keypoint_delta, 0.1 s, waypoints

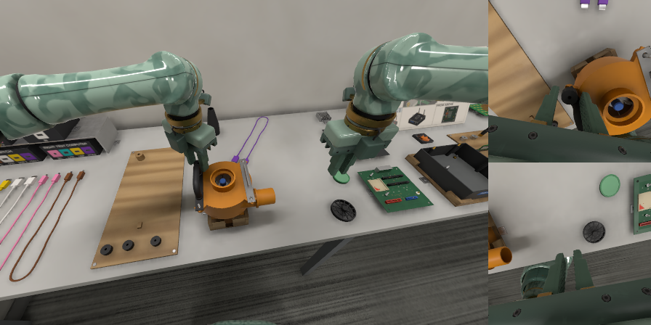R 210 311 262, 2 100 0, 99 -2 17, 14. L -118 345 310, 0 100 0, 84 0 -54, 33. Base. Head 0 48. Camera 1292, 0 74 67, 100 0 0

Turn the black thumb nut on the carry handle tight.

R500500500499501500499501500 L500501500500501510501501491 B500501500 E497499
